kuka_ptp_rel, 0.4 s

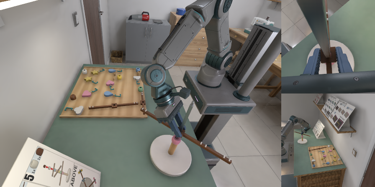R joints -33 38 7 92 40 66 56, 390 431 183, -50 42 -76, 63 77 1, 29. Torso joints 544. Base. Camera 587 721 597, -10 -76 -64, -99 6 8

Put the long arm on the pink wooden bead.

PTP_REL {A1 0.04, A2 2.13, A3 0.14, A4 0.51, A5 0.25, A6 -2.08, A7 -1.62}
GRIP(1.1)
